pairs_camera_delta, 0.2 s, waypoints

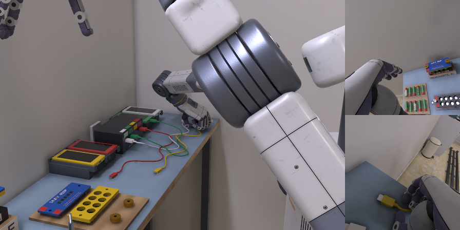R 91 52 1542, 5 83 55, 98 5 -17, 8, tips 17 30 107, 18 63 108, 6 44 74, -10 40 65, -21 40 59. L -188 -129 628, 0 95 32, 100 -1 4, 96, tips 15 12 123, 21 -106 124, 4 -106 125, -13 -107 122, -28 -104 102. Base. Camera 1337, 0 -95 -32

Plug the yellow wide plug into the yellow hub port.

R: position x=+0 y=+0 z=+0 rotation rx=+0.0 ry=-0.5 rz=-0.2 grip=+1 thumb thumb_x=+0 thumb_y=+0 thumb_z=+0 index index_x=-1 index_y=+1 index_z=+0 middle middle_x=+0 middle_y=+0 middle_z=+0 ring ring_x=+0 ring_y=+0 ring_z=+1 little little_x=+0 little_y=-1 little_z=+1 | L: position x=+0 y=+0 z=+0 | base forward=+0 left=+0 turn_left=+0.0
